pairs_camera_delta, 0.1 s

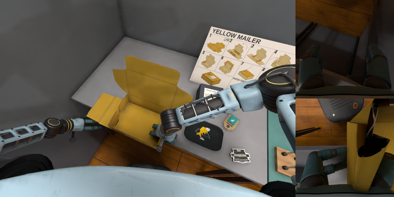R 78 192 653, -1 51 86, -91 -36 20, 3, tips 19 -1 106, 19 19 108, -19 19 108, -19 0 106. L -324 136 775, 43 4 90, -90 -12 43, 112, tips 18 66 132, 19 -66 131, -19 -66 131, -19 67 131. Base. Head 6 59. Camera 1455, 0 -51 -86

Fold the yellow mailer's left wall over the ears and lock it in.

R: position x=+2 y=+3 z=+4 rotation rx=-1.4 ry=+2.5 rz=-1.6 grip=-3 thumb thumb_x=+0 thumb_y=+6 thumb_z=-6 index index_x=+0 index_y=-16 index_z=-12 middle middle_x=+0 middle_y=-17 middle_z=-13 ring ring_x=+0 ring_y=+10 ring_z=-11 | L: position x=+1 y=+1 z=+1 rotation rx=+0.0 ry=-0.3 rz=+0.0 grip=-1 thumb thumb_x=+0 thumb_y=-1 thumb_z=+0 index index_x=+0 index_y=+1 index_z=+0 middle middle_x=+0 middle_y=+0 middle_z=+0 ring ring_x=+0 ring_y=+0 ring_z=+0 | base forward=+0 left=+0 turn_left=+0.0 | head pan=+0.2 tilt=-0.1
